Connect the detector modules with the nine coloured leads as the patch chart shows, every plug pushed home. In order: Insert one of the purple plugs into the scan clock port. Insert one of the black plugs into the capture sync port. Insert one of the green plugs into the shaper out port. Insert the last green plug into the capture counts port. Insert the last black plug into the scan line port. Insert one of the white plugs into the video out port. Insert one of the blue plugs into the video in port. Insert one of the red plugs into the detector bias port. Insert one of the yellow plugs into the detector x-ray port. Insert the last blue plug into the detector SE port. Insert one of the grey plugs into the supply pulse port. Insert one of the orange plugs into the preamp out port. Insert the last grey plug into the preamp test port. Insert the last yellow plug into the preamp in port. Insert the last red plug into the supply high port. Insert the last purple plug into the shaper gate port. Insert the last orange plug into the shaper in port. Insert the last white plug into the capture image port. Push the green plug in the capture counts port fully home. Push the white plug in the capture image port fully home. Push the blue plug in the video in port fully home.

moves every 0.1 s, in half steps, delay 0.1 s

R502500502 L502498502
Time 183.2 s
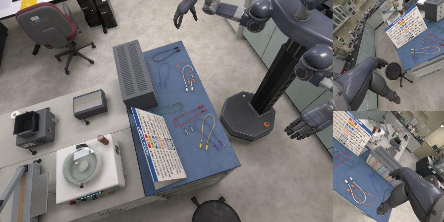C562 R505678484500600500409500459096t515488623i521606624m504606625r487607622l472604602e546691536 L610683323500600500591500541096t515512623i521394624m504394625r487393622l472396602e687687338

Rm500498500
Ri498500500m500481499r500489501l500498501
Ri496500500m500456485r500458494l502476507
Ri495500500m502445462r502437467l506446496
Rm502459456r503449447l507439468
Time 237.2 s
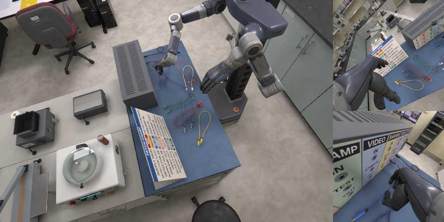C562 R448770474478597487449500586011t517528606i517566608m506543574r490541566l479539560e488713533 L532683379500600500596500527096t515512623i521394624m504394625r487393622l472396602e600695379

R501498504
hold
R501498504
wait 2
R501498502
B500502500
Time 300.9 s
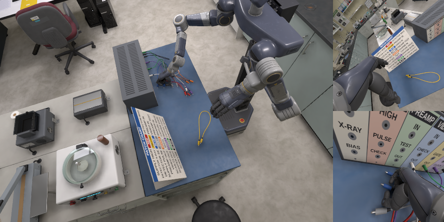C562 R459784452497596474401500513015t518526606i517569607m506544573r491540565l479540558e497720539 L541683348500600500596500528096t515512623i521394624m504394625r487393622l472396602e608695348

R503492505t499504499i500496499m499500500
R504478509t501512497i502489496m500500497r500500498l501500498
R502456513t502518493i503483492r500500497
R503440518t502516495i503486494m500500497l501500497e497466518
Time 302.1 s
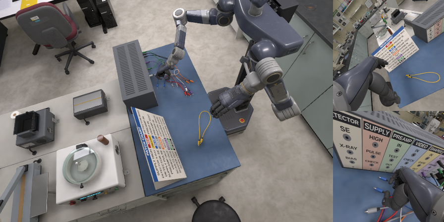C562 R460770456497596474401500513011t518528607i518565608m506543574r490540566l479539560e496712544 L540683347500600500596500528096t515512623i521394624m504394625r487393622l472396602e608695348

R470500504493538502500
R461500505493548504500e492510456
R465500505495542503500e493506460
R476498504497530503500e495506467
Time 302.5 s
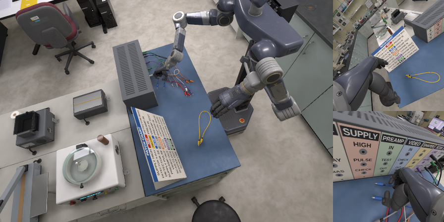C562 R453770456488595472408500539011t518528607i518565608m506543574r490540566l479539560e495715538 L541683348500600500596500528096t515512623i521394624m504394625r487393622l472396602e608695348

R491498504498516501500e498504485
R499498504e499498496
hold
hold
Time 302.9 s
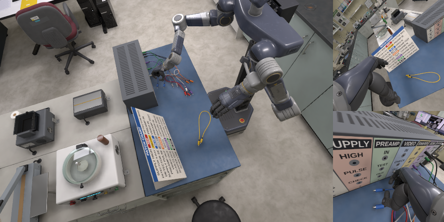C562 R449770456483595472415500552011t518528607i518565608m506543574r490540566l479539560e495715534 L541683347500600500596500528096t515512623i521394624m504394625r487393622l472396602e608695348

R497514497500498500500
R493530490500496500500
R491542487
R491546487499496502500
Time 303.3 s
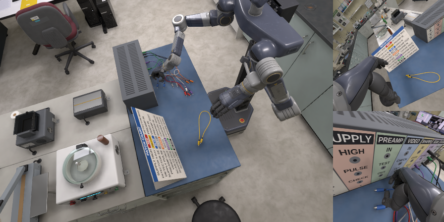C562 R448773455484595472414500551011t518528607i518565608m506543574r490540566l479539560e495717533 L541683348500600500596500528096t515512623i521394624m504394625r487393622l472396602e608695348

R493542490
R495532494e501510484
R500520500
R501512502500500500500
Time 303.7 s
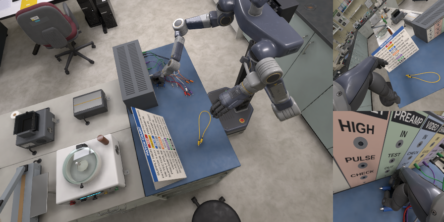C562 R446783453484594472413500549011t518528607i518565608m506543574r490540566l479539560e495721529 L541683347500600500596500528096t515512623i521394624m504394625r487393622l472396602e608695348

hold
hold
Rt499500500
Rt499505500i500495500
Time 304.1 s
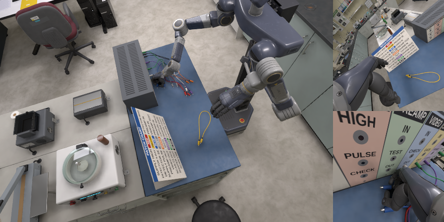C562 R446784452484594472413500549011t518528606i518565608m506543574r490540566l479539560e495721529 L541683348500600500596500528096t515512623i521394624m504394625r487393622l472396602e608695348

hold
Rt500504500i501495500
Rt500502500i501495500
Ri501495500
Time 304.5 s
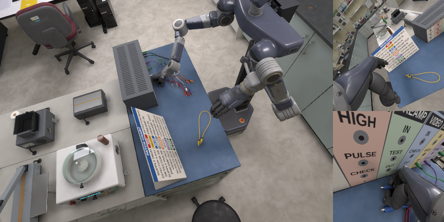C562 R446784452484594472413500549005t518532606i518561608m506543574r490540566l479539560e495721529 L541683347500600500596500528096t515512623i521394624m504394625r487393622l472396602e608695348

Rt500502500i500495500
Rt500502499i500498498
Rt501509496i502492495m500500497r500500498l500501498
Rt502515492i503487491r500500497l501500497
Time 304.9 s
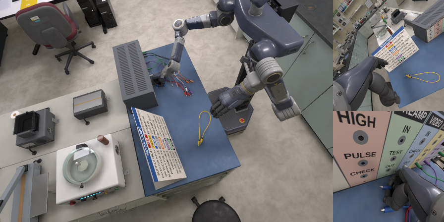C562 R446784453484594472413500549003t518533606i518557608m506543574r490540566l479539560e495721529 L541683348500600500596500528096t515512623i521394624m504394625r487393622l472396602e608695348

Rt502516491i503486491m500500497l501501497
Rt501518491i502485492m500500497r500500497l501501497
Rt501515492i503487493m500500497r500500497
Rt500512494i502489495m500500497l500500498
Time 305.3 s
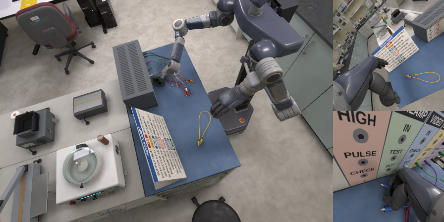C562 R446784452484595472413500549000t519535605i519556606m506543570r490540563l479540556e495722529 L541683347500600500596500528096t515512623i521394624m504394625r487393622l472396602e608695348

Rt500514492i502487493m500500497r500500497l500500498
Rt501516491i503486492m500500497l500500498
R501494502t501517490i502485491m500500497r500501497l500501498
R501484502m500500497l500501498
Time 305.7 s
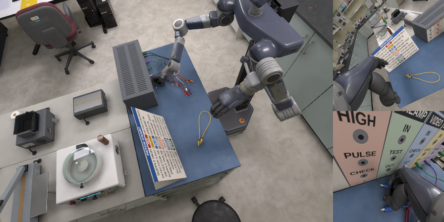C562 R446784453484595472413500549000t519535606i520556607m506543566r490540559l479540554e495722529 L541683347500600500596500528096t515512623i521394624m504394625r487393622l472396602e608695348

R503462505500502500500t501515491i503486492m500501498r500501498l500501498
R505438510500506500500t500510494i502490495m500501498
R508422521499518496500t499507496i501494497r499501499l500501499e493464504
R515418534496534491500m500501499e492460500
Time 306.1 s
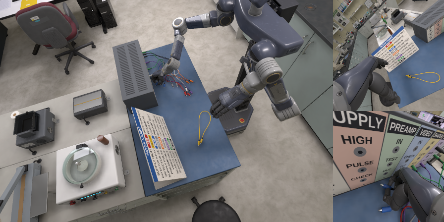C562 R447776453483595472414500551000t519535606i519556607m506544563r490541557l478542551e495719530 L540683347500600500596500528096t515512623i521394624m504394625r487393622l472396602e608695348

R522424548494550486500t500509495i501492496r500502499e494470498
R527436558490562483500t501511494i502489494e498484501
R528446560490566483500t501513493i502488493e499488504
R527452560490562485500t501514492i503486492e499482510
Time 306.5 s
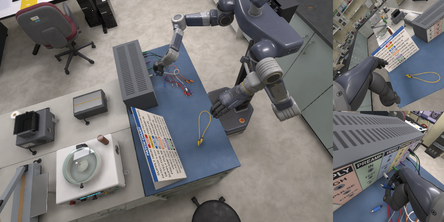C562 R451760463483595473437510577001t518535606i519556607m506545562r490543556l478542551e494712531 L541683347500600500596500528096t515512623i521394624m504394625r487393622l472396602e608695348

R522462552491550489500t501516491i502485491e498466514
R516472538493532494500t502517489i500485490r499500500e499458518
R510484524497516497500t503517490e501472513
R505492512t503515491i502486491e499488502
